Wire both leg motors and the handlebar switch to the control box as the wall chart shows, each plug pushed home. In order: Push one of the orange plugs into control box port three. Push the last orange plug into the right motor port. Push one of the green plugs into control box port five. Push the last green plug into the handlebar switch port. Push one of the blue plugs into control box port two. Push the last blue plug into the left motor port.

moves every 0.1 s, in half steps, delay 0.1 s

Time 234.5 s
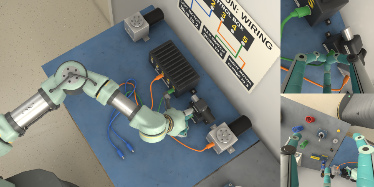C569 R525739226500600500461500592142t500418647i571541647m429541647e498709169 L543799348553577535564436542001t500506629i509495633m492495632e451742362

L502494506
L494494501e500494500
L490496498e498490501
L487496495e498490501
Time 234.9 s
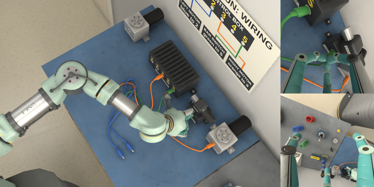C569 R525739227500600500461500592142t500418647i571541647m429541647e498709169 L543799348554577535564436542001t500506629i509496633m492496633e451742362

Le500498500
Lt500496498i488505491m512506491
Lt500495497i487505490m513506490
Lt500494497i486505490
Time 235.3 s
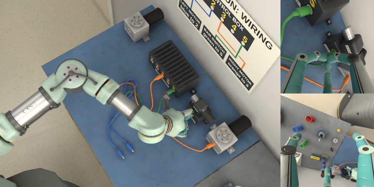C569 R525739227500600500461500592142t500418647i571541647m429541647e498709169 L542799347554576536564435542001t500507630i509497633m492497633e451740362

Lm514506489
Li486506489
L492496497t500496497i488505490m512505490
Lt500501499i495501494m505501494
Lt500507502i503496498m497496498
L491496495t500509502i506494499m494494499
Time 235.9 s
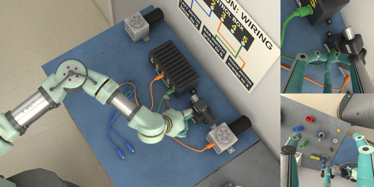C569 R525739227500600500461500592142t500418647i571541647m429541647e498709169 L542799347554576536564436542002t500508630i509498633m491498633e450740362

L492492497i507493500m493493500
L493486499500502500500i505496501
L488474498500510500500i502499501m498499501
L477460492500522500500
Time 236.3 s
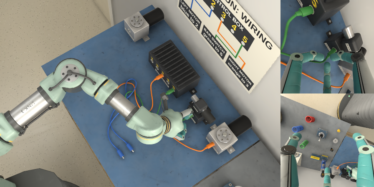C569 R525739227500600500461500592142t500418647i571541647m429541647e498709169 L541798346554576535564436542018t500517632i515491632m485491632e450740362

L460456489498534501500
L444460487498544501500
L433468490498548501500
L429476491498550501500
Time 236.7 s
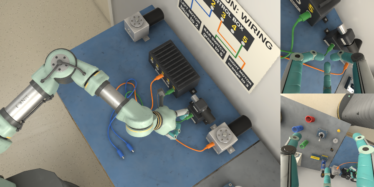C569 R525739227500600500461500592142t500418647i571541647m429541647e498709169 L535792344559577524571436529018t500517632i515491633m485492633e443737369

L424484491498550501500
L424488491499550503500
L424492491501550502500
L424494491501550502500
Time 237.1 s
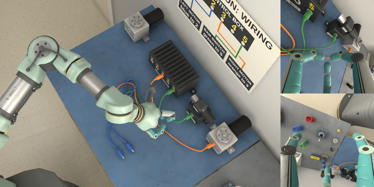C569 R525739227500600500461500592142t500418647i571541647m429541647e498709169 L523789342563577506577437507018t500517632i515492633m485492633e430737379

L425496493498550501500
L425496493498552501500
L425496493498552501500
L424496491500552500500e432502525
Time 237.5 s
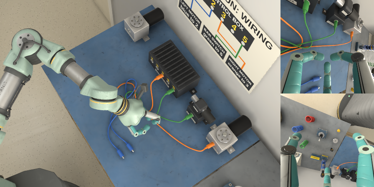C569 R525739227500600500461500592142t500418647i571541647m429541647e498709169 L510789340562578487576437484018t500517632i515492633m485492633e417739386

L424498491501550502500e439502520
L426500490501550502500
L427504488499550503500
L429508487498550501500
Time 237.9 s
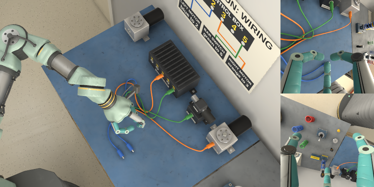C569 R525739227500600500461500592142t500418647i571541647m429541647e498709169 L498789338555578471569438463018t500517632i515492633m485492633e405739390

L435518484500552500500
L445530482500552500500
L464536481501550502500
L482538484501546502500
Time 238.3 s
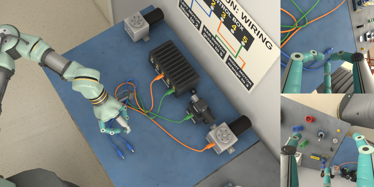C569 R525739227500600500461500592142t500418647i571541647m429541647e498709169 L487793336544578456555438445018t500517632i515492633m485492633e398743392

L496530486500538500500
L501520491500526500500
L502508495500516500500
hold
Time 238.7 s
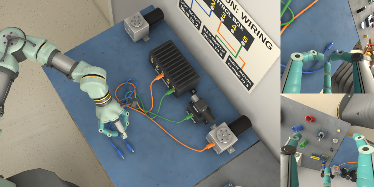C569 R525739227500600500461500592142t500418647i571541647m429541647e498709169 L486798333534578448543438434018t500517632i515492633m485492633e401746392

hold
L497498499
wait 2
L504504494
L509510485
